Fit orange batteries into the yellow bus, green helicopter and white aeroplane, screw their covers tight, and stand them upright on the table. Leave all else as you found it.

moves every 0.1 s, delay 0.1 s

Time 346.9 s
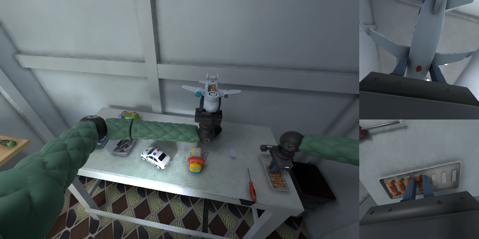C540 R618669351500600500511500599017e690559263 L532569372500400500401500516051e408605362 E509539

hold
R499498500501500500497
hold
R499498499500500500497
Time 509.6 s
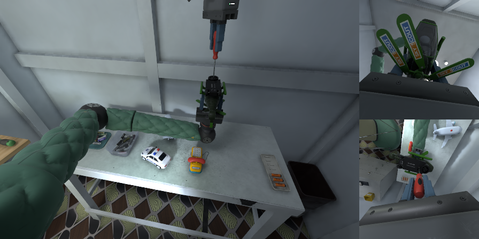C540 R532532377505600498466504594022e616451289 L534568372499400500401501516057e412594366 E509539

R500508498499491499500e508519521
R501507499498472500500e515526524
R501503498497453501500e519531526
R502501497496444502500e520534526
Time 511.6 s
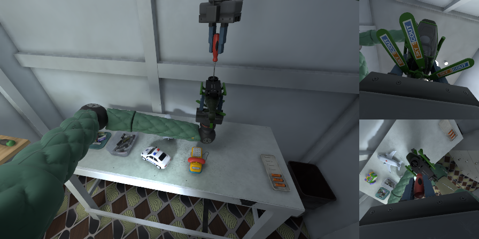C540 R532534378506600498587493450022e637502319 L533569372500400500401500516057e411594366 E509539

R498502498496443501500e498525514
R498502498496444501500
R498501498496443501500e497524513
R498498498497457501500
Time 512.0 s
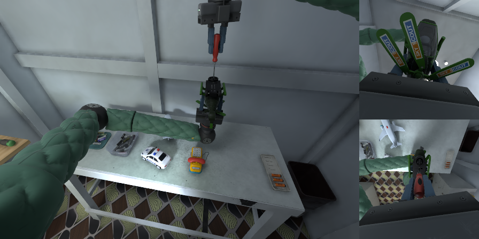C540 R532535378506600498595494531022e637510323 L534569372500400500401500516057e411594366 E509539

R498493498498477501500e495516510
R499492498500506500500e495508506
R500494499502534499500e497496500
R500496499503549499500e499489496
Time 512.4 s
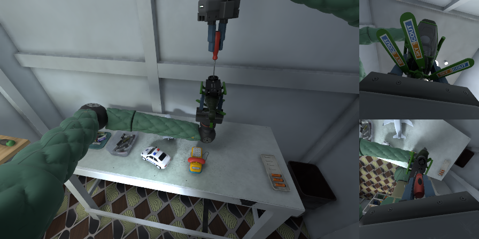C540 R532532378506600498596495528022e636510324 L533568372499400500401501516057e411593366 E509539

R500498498504555499500e500486494
R501498498504555499500
R501498499504556499500e499486494
R501498499503556499500
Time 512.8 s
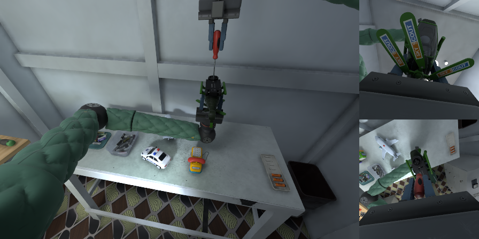C540 R532532378506600498585494448022e637503320 L533568372499400500401501516057e411593366 E509539

R500498498503555499500e497484494
R500499497503557499500
R499498497504556499500e496482492
R499498497504557498500
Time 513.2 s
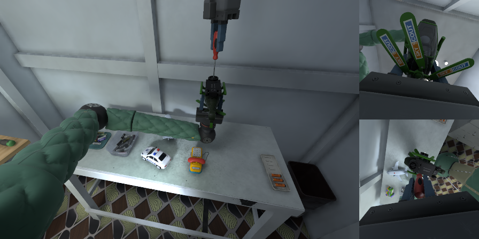C540 R532532378506600498518497402022e637494315 L533569372499400500401501516057e411594366 E509539

R499497497504558498500e493481493
R499498498504559499500e493480492
R499498498504558499500
R499499498504558499500e490481492
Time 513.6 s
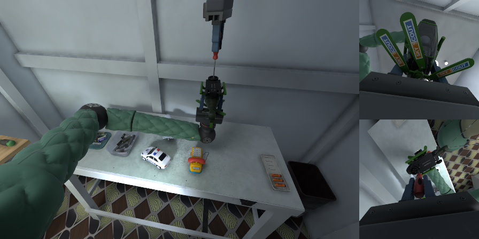C540 R533532377507600498436503423022e635484310 L533569372499400500401501516057e411594366 E509539

R498499498504558499500
R498498498504558499500e488479492
R498498498504559499500e486477491
R498498498504559499500e485477490
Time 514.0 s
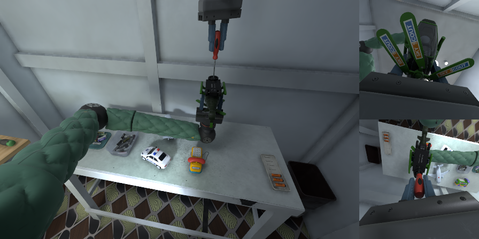C540 R532532377507600498400507500022e630473303 L533569372499400500401501516057e411594366 E509539

R498498499504558499500
R498498500504558499500e481478491
R499499500504557499500
R499498499503553499500e479479491
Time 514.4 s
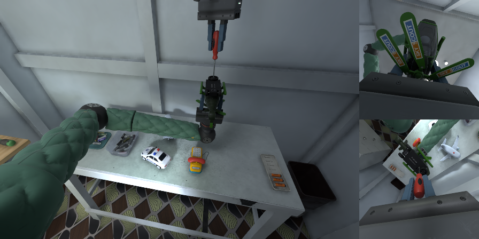C540 R531532377506600498436506576022e624462296 L533569372499400500401501516057e412594366 E509539

R499498499502536500500
R499498499502518500500
hold
hold
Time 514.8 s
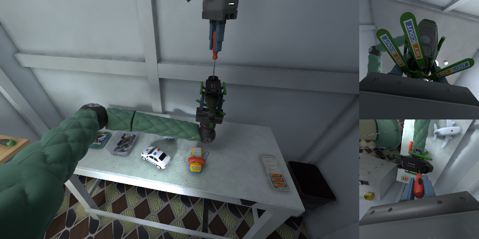C540 R531532377506600498466504594022e620457293 L534569372499400500401501516057e412594366 E509539

R501498499500500500500
R500498498
hold
hold
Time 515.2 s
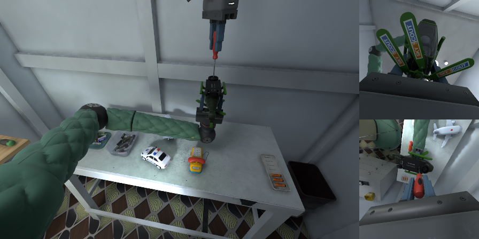C540 R531532377506600498466504594022e620457293 L534569372499400500401501516057e412594366 E509539

R500504499500498500500
R501509499499491500500
R501507498498471501500e509521519
R501503498497452501500e515528522
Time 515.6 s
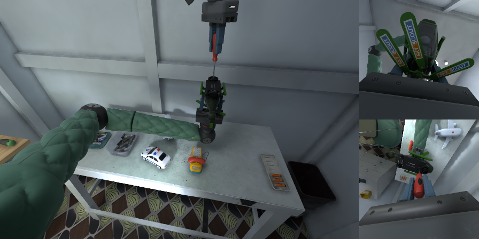C540 R532534377506600498448505585022e623460295 L534569372500400501401501516057e412594366 E509539

R502502497496444501500
R502502497496441501500e517535525
R501501498496441502500e513532523
R501501498496441501500
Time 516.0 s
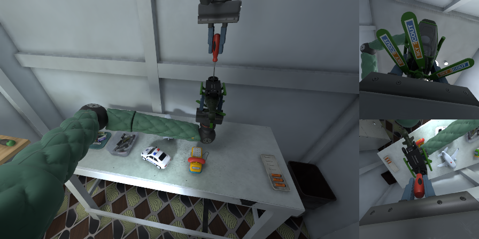C540 R532534377506600498402506517022e630472302 L533569372499400501401501516057e411594366 E509539

R500501498496441501500e510533522
R501501499496441501500
R501501499496441502500e507531520
R501501499496441502500
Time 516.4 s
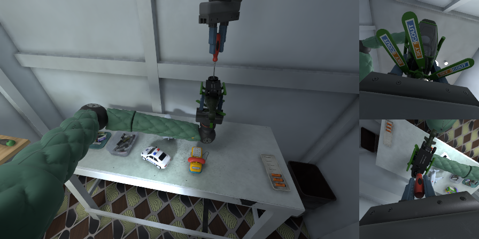C540 R533534377506600498424503435022e635483308 L534569372500400501401501516057e412594366 E509539

R500501499497441501500e504529519
R500502499496441501500
R499501499496442501500e501528518
R499502500496443501500e500526516
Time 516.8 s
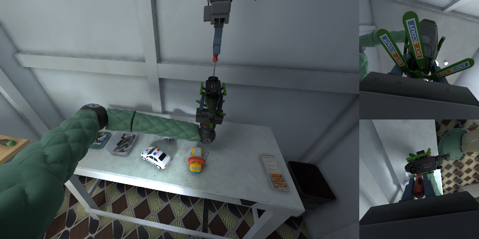C540 R533534377506600498501498400022e637493314 L533569372499400500401501516057e411594366 E509539

R499501499496444501500
R499501499497444501500e500527516
R499501499497443502500e499525515
R499501499496444501500
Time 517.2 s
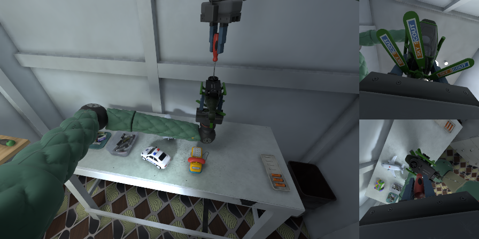C540 R533534378506600498574494433022e638502319 L533569372499400500401501516057e411594366 E509539

R498502499496443501500e497526515
R498502499496444501500
R498501498497443501500e497524513
R498501498497444501500
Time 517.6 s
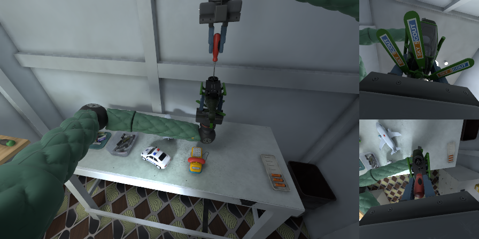C540 R532534378506600498599494512022e637510323 L534569372500400500401501516057e411594366 E509539

R498498498497456501500e495514509
R498493498498477500500e496501503
R499491498500503500500e498483494
R500493498502525500500e499480492
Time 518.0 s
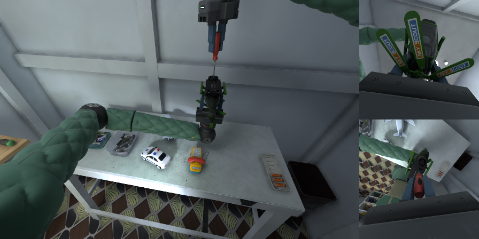C540 R532533378506600497589496545022e636509323 L533568371499400500401501516057e411593366 E509539

R500496499503536499500e499485494
R500498499503544499500e498487495
R500499499503552499500
R501498499503557499500e497485494
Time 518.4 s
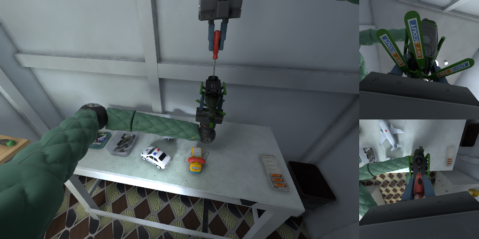C540 R532532378506600498598494481022e637501319 L533569372499400500401501516057e411593366 E509539

R501498498503558499500
R500497497504557498500e496482492
R500498497504558498500e495480491
R500498498504558499500
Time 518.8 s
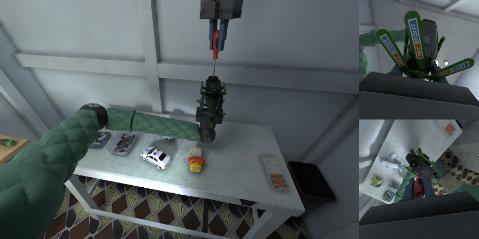C540 R533532378506600498549495413022e636491313 L533569372499400500401501516057e411593366 E509539

R500498498504559499500e493482492
R499499498503558499500e491479492
R499498497503558499500
R499498497503555499500e490482493
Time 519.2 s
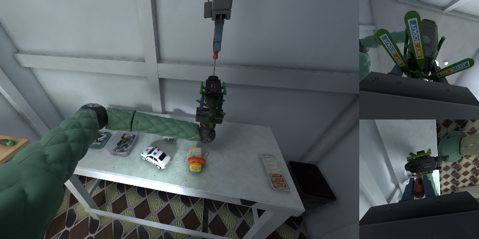C540 R533532377506600497464500407022e634481308 L533569372499400500401501516057e411594366 E509539

R499498498503550499500e491489497
R498498498503548498500
R499499498503552499500
R499498498504556499500e486480492
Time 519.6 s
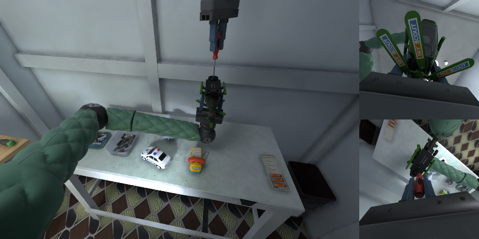C540 R532532377506600497409504459022e631474303 L533569372499400500401501516057e412594366 E509539

R498498498504557499500
R497498498504558498500e480476490
R498499499503558499500e478476490
R498498500504558499500
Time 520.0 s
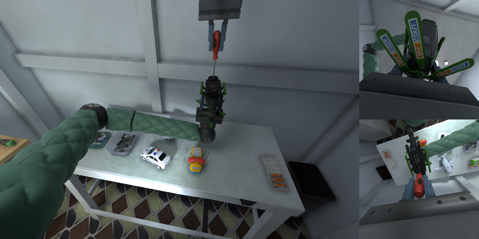C540 R532532377506600497409506542022e624462296 L533569372499400500401501516057e412594366 E509539

R499498500504559498500e475477490
R499498500503554499500
R499498499502537499500
R500499499501517499500e495502506
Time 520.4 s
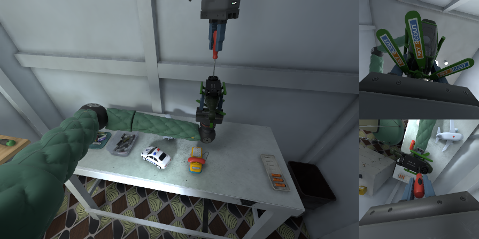C540 R531532377506600497461505592022e616452290 L534569372499400500401501516057e412594366 E509539

R501499499501506500500
hold
hold
hold
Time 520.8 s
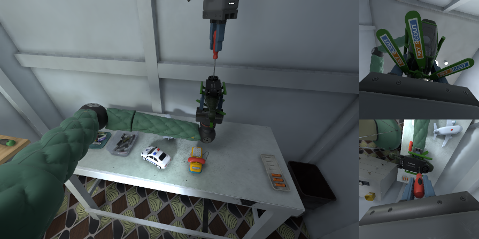C540 R532532378506600498466504594022e616453290 L534568372499400500401501516057e411593366 E509539

hold
hold
R500504499500497500500e503511514
R500508498500491500500e509519519
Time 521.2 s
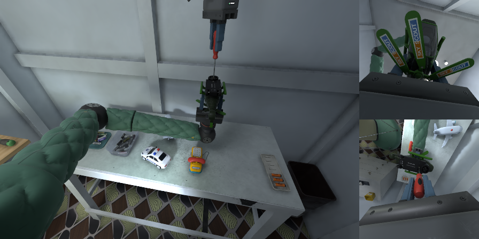C540 R532533378506600498465504594022e618454291 L534568372499400500401501516057e412594366 E509539

R501506498499472501500e516526523
R501503498497452501500e520532526
R502502498496443502500e520535527
R501502497496441502500
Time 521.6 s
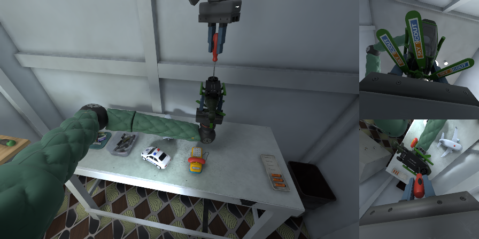C540 R532534377506600498418506558022e625463297 L533569372499400501401501516057e412594366 E509539

R501502497496440501500e516535525
R501502498496441501500
R500502498495440501500e511534523
R500502499496442501500e508531521
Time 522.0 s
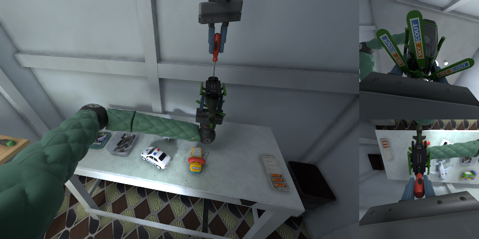C540 R532534377506600498404506474022e632475304 L533569372499400501401501516057e411594366 E509539

R500502499496440501500e508532521
R501502499495441502500e508532521
R501502499496441501500
R500502499496439501500e504531520
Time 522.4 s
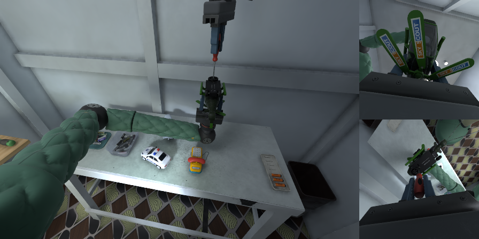C540 R533534377506600498458501409022e636487310 L533569372499400500401501516057e412594366 E509539

R500502499496440501500
R499502499496441501500e501529518
R499502499496443501500
R499502499496442501500e500527516
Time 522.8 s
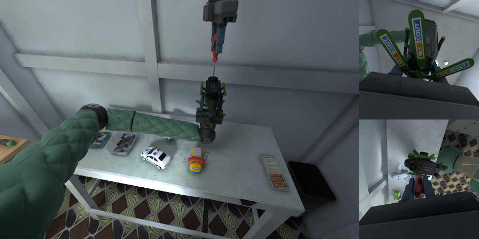C540 R532534378506600498543496410022e637496316 L533569372499400500401501516057e411594366 E509539

R499502499496443501500
R499502499496443501500e498525515
R499502499496442501500
R498502498496444501500e497525514
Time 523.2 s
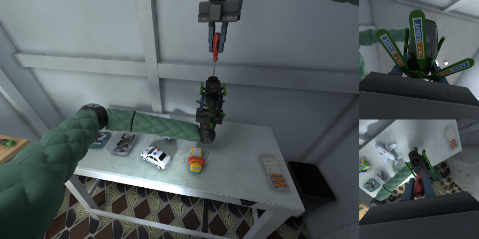C540 R532534378506600498596494472022e637505320 L533569372499400500401501516057e411594366 E509539

R498502498497444501500
R498501498497444501500e496523513
R499498498497458501500
R499493498498481500500e495515510
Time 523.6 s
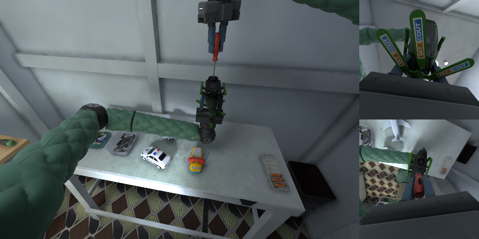C540 R532534378506600498589496545022e637512324 L533569372499400500401501516057e411594366 E509539

R499491498500509500500
R499494499502536499500
R500497499503551499500e499489496
R501498498504555499500
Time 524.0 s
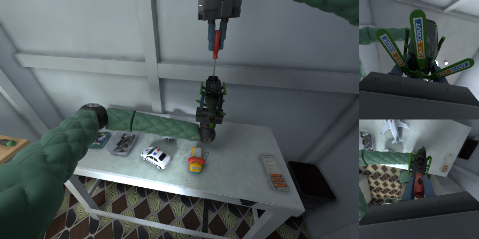C540 R532532378506600498600494506022e636510323 L533569372499400500401501516057e411593366 E509539

R501498498504556499500e500485493
R500498498503556499500
R500498498503555499500e497484494
R500499499503556499500
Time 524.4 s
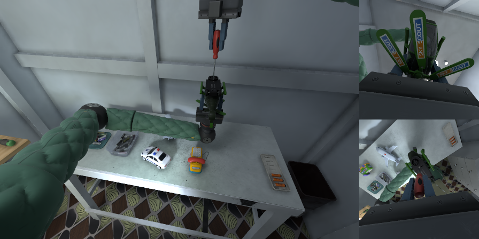C540 R532532378506600498572494430022e637502319 L533569372499400500401501516057e411593366 E509539

R500498498504556499500e497483493
R500498497504557499500
R500497497503558499500e495482493
R499498498503558499500
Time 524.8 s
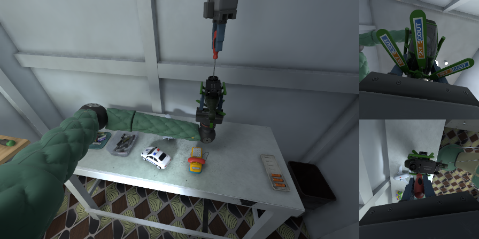C540 R533532377506600498494498400022e637493314 L533569372499400500401501516057e411594366 E509539

R498498498503558498500e493481492
R498499498503559499500
R498498498504559499500e491479491
R499498498504559499500
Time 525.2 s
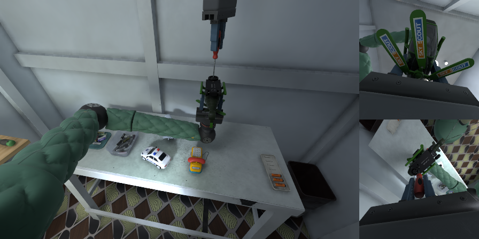C540 R532532377506600498420503441022e634482308 L533569372499400500401501516057e411593366 E509539

R499498498504558498500e488478491
R498499498503558499500
R498498499504559499500e485478491
R499499499504558499500e483477490
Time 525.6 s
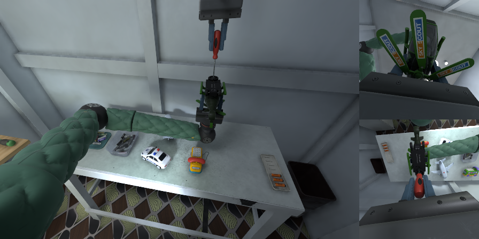C540 R532532377506600498403506524022e630471302 L533569372499400500401501516057e411594366 E509539

R498498499504557499500
R498498499503557499500e480478491
R499498499503552499500
R499497499503535499500
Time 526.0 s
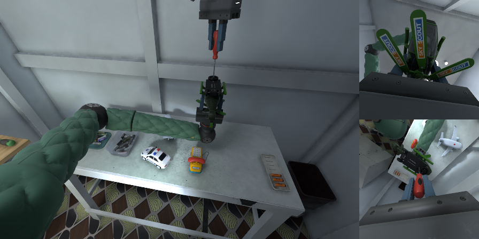C540 R531532377506600498453505588022e623460295 L533569372499400500401501516057e412594366 E509539

R500498499502516500500
R501499499500506500500
R501499499
hold
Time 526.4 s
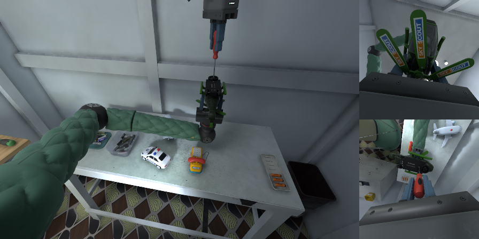C540 R532532378506600498467504594022e621458294 L534569372499400500401501516057e412594366 E509539

hold
R499498498
hold
R500500498500499500500
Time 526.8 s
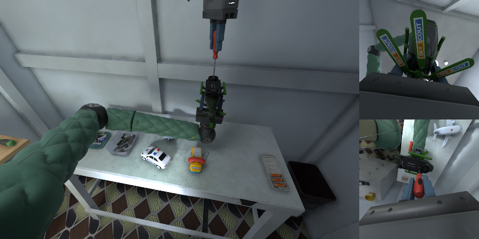C540 R531532377506600498467504594022e621458294 L534569372499400500401501516057e412594366 E509539

R500505498500496500500
R500508498500487500500e502511512
R501506498499467501500e509519517
R501503498497450501500e515529522
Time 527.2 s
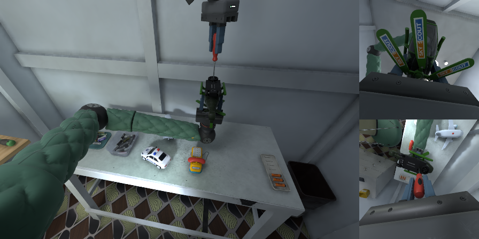C540 R532534377506600499444505583022e624461296 L534569372499400501401501516057e412594366 E509539

R501502498496444501500
R501502498496441501500e515535525
R501502499496442502500
R501502498496441502500e512533522
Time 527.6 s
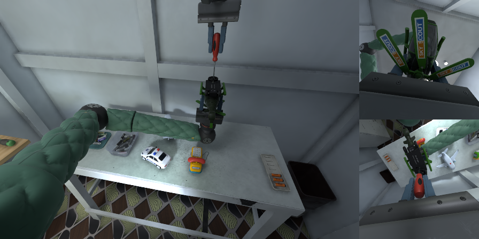C540 R532534377506600499401507512022e631473303 L533569372499400501401501516057e412594366 E509539

R501502498496441501500
R500501498497441501500e508531520
R500502499496441502500
R500502500496441501500e505531520
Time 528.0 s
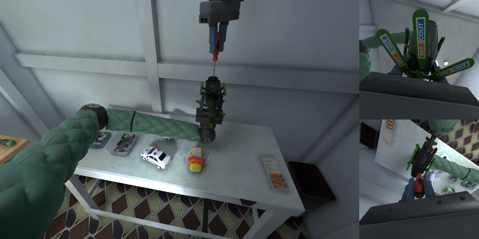C540 R533534377506600499428504431022e635484309 L533569372499400500401501516057e412594366 E509539

R500503500496442501500
R499502499496441501500e503529518
R499502499496442501500
R499502499496442501500e501528517
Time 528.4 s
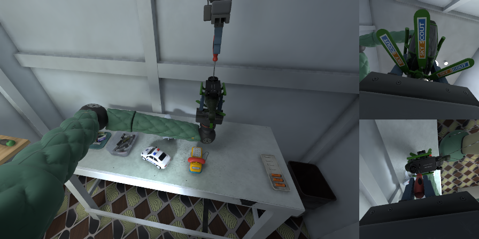C540 R532534377507600499505499400022e637494314 L533569372499400500401501516057e411594366 E509539

R499502499496444501500
R499502499496444501500e500526515
R499502499495443501500
R499502499495443501500e498526515
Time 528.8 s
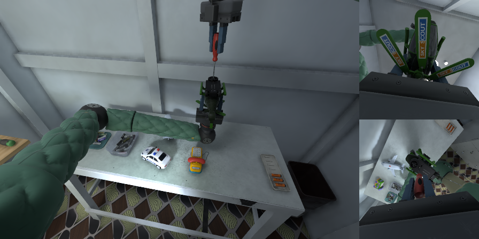C540 R532534378506600499578495438022e638503319 L533569372499400500401501516057e412594366 E509539

R499502499496445501500
R498502498496443501500e497524513
R498502498496444501500
R498502498496444501500e496524513
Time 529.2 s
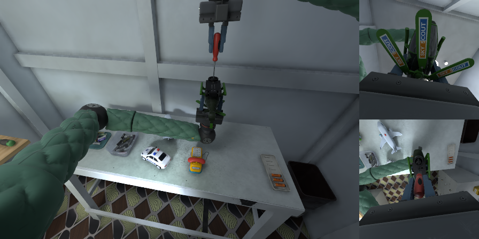C540 R532534378506600499599494515022e637511323 L533569372499400500401501516057e411594366 E509539

R499498498497460500500e496513508
R499493498499482500500e496498502
R499492498500508500500e498482494
R499494498502527500500e499480492
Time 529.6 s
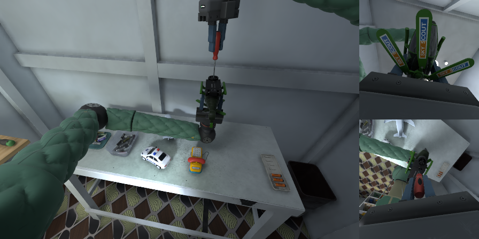C540 R532532378506600498590495543022e637508322 L533568371499400500401501516057e411593366 E509539

R500497499503538499500e499486494
R501498499503544499500
R501498500503552500500e498487495
R500499499503555500500
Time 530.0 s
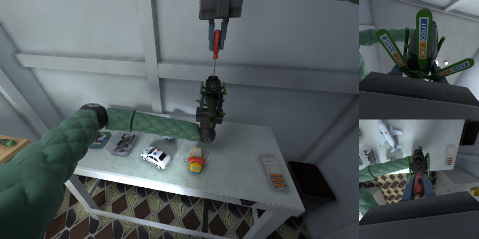C540 R532532378506600498598494480022e637501319 L533569372499400500401501516057e411593366 E509539

R500498498504558499500e496482492
R500498497504558499500
R500497497504558499500e495482492
R500498498503559499500e494480492
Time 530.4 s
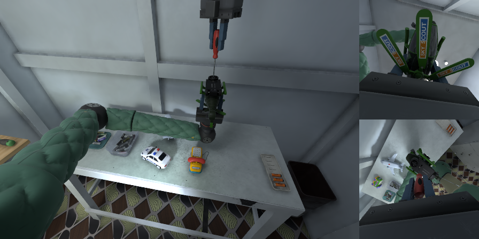C540 R532532377506600499547496412022e636491313 L533568372499400500401501516057e411593366 E509539

R499498498503558499500
R499499498503558499500e492482493
R499498498504558499500
R499497497504555499500e491481492
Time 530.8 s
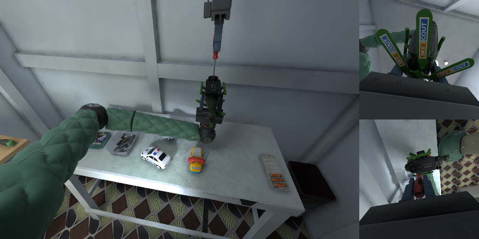C540 R532532377506600498462501408022e634481308 L533569372499400500401501516057e411593366 E509539

R499498497503550500500e493490497
R499498498503550500500
R499499499503554499500e489486496
R499499499503557499500e485479492
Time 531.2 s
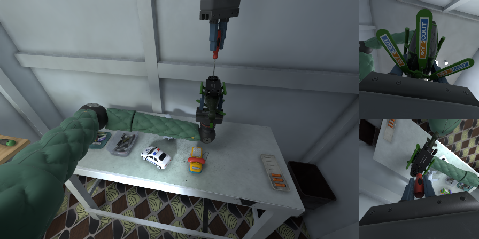C540 R532532377506600498408505461022e631474303 L533569372499400500401501516057e411593366 E509539

R498498498504559499500
R497498498504557499500e482478491
R498498499504557499500
R499498499504558499500e478477490
